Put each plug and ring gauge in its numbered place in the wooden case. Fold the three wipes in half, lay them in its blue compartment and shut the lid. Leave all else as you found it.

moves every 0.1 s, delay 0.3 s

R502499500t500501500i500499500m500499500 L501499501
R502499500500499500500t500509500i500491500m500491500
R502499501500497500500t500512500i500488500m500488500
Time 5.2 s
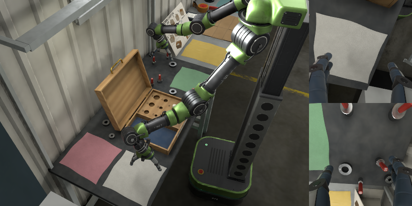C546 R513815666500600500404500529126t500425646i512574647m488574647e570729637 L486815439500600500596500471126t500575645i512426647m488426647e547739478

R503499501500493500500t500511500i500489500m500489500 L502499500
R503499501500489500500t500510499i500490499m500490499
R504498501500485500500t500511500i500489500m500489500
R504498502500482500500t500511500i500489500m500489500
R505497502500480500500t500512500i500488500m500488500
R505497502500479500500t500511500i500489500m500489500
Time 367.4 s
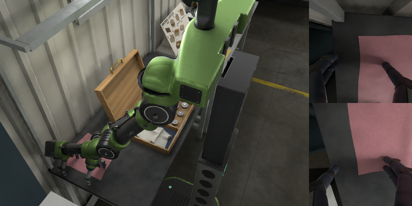C546 R419836437497600494545507589105t500439646i512561647m488562647e498738484 L381836453496600494545507589104t500560646i512440647m488440647e452743421

Rm500493501 Lt500496501
hold
Rm500493501 Lt500497501
Ri500497500
R502499500 L501501499499500500500
R502497500 L502499499t500498500
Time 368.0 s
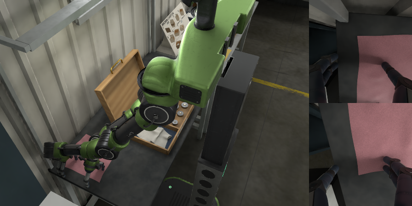C546 R417836435497600494545507589104t500439646i512560647m488561647e494734482 L380836451496600493545508589102t500559646i512440647m488439647e451743421

R502495501 L502496500500500500500
R503492503i500501500 L503493502
R505491508500500500500i500502500m500501500 L505492506t500499500
R507492514501500500500m500504499 L507492513501500500500t500503500
R510494521502500500500i500502500m500505499 L511494521501500499500
R511497527502500499500m500504499 L513497527502500498500
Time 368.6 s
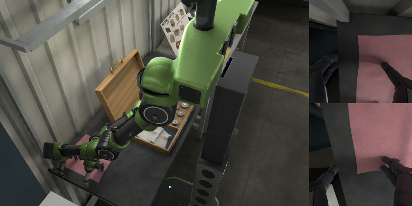C546 R417835435496600493545508589101t500439646i512558647m488555648e498738484 L381835451497600494545507589101t500558646i512440647m488439647e453744420

R512499531502500499500 L515499531
R512500533503500499500 L515499533502500499500
R513500534503500499500 L516499533503500499500
R513500533503500499500 L516499533503499499500
R512501531502500499500 L516500531
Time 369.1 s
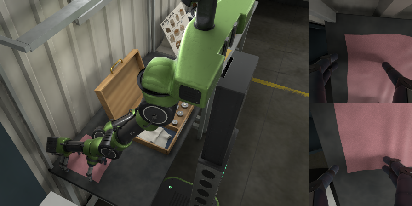C546 R421833443497600495545506589104t500439646i512560647m488560647e505744489 L384834459498600495545505589104t500561646i512440647m488439647e454744423

R511502527502500499500 L514501527502500499500
R509504522502500499500 L511503521
R506506515 L507505514
R504506509 L505505509501500500500
R503505504 L503505504
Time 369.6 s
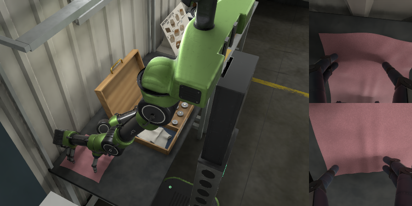C546 R426834458499600499545502589104t500439646i512560647m488560647e514750496 L391834473500600498545502589104t500561646i512440647m488439647e457745428

R503503502 L502503502
hold
hold
hold
R501500500
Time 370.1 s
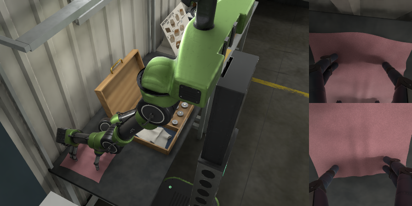C546 R427836461499600500545500589104t500439646i512560647m488560647e514750497 L392837477500600499545500589104t500561646i512440647m488439647e456744429

R500502498500500499500 L502501500
R499504497501500499500 L502503500
R499504497 L501504500
R500504499 L501504500
R501504500 Lt500501499
Rt500498499 L501503500
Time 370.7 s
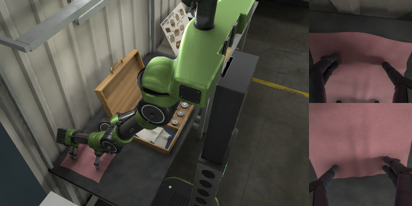C546 R427837460500600500545500589104t500439646i512560647m488560647e513750496 L392837477500600500545500589104t500561646i512440647m488439647e456744429

Ri500499500
R501503500 Lm500501500
Rt500497500
R501502501 Lt500501500
Ri500498500
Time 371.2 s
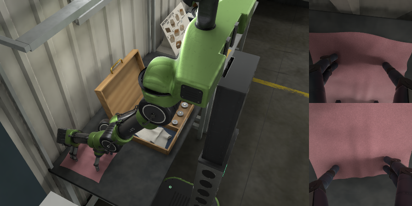C546 R427838460500600501545499589104t500440645i512561647m488561646e512749496 L392837477500600499545501589105t500561645i512440646m488439647e455743430

Rt500496500 L501502500
hold
Lt500501501i500500501
Rt500497499
Rm500500501 Lt500502501
L501502499t500502500
Rm500499501
hold
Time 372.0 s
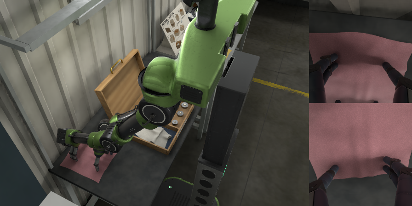C546 R427837460500600500545500589105t500438646i512560646m488561646e512749496 L392837477500600499545501589104t500561646i512439647m488439646e455743430

Rt500504501i500496501m500497501 Li500499500
Rt500514502i500489501m500490501 L502502500
Rt500524502i500483502m500483502
R502502501t500527501i500481501m500480501 Lt500501499
Rt500521500i500485500
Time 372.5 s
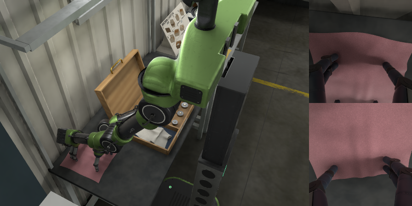C546 R426838460501600501545499589106t500437645i512559647m488561647e511749495 L392837477500600499545501589105t500562646i512440647m488440646e455743430

Rt500512499i500490499m500488499 Li500498499
Rt500507498i500492498m500489498
Rt500506499i500494499
Rt500505499i500495499m500492499
Rm500494500
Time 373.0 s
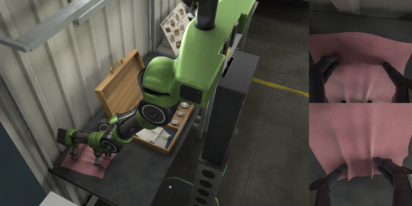C546 R426837460500600501545500589067t500459646i512540647m488547647e512749496 L392837477500600499545501589105t500562645i512440647m488440646e455743430

Rt500503500i500497500
hold
Rt500502500
Rm500498500 Li500499500
Rt500502500
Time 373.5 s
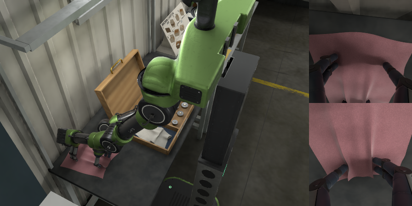C546 R426837460500600500545500589060t500461645i512536646m488539646e512749496 L392837477500600499545501589105t500562645i512440646m488440646e455743430

Rt500501500i500500501 Lt500500501m500500501
Rm500499500
hold
hold
hold
Li500501500
hold
hold
Lm500500499
Lt500500499
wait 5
Li500500501m500500501
hold
Lt500500501
hold
hold
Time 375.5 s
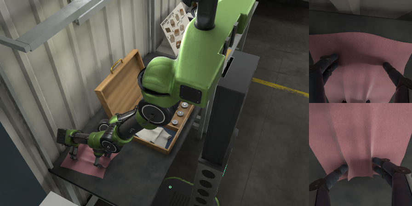C546 R426837460500600501545499589060t500460645i512536647m488538646e512749496 L392837477500600499545501589105t500562645i512439647m488439647e455743430

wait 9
Li500500499m500500499
hold
Lt500499499
hold
hold
hold
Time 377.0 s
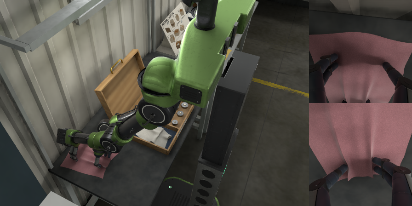C546 R426837460500600501545499589060t500460645i512536647m488538646e512749496 L392837477500600500545500589105t500562646i512440646m488440646e455743430

Li500500501m500500501
Lt500499501
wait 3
Li500501500
hold
hold
